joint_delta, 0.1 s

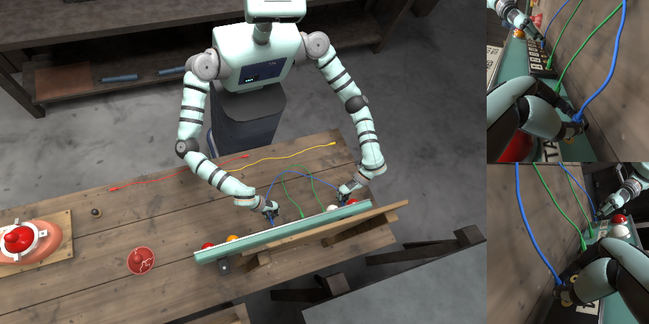R joints 58 38 -38 75 95 -63 -52, 639 -121 58, 47 2 -88, 2 100 4, 2, tips 11 28 105, 13 48 106, 6 37 55. L joints 59 40 -32 63 106 -71 -65, 665 191 58, 45 -3 -89, -1 100 -4, 1, tips 11 -29 105, 14 -49 105, 5 -37 54. Torso joints 218. Base. Camera 817 -383 1128, -37 20 -91, 32 94 8

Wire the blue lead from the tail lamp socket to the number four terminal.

R500497500495499502496498t501509498i501492497m500500500 L508493498482496501494499t503487495i502512495m500499499 B500500500
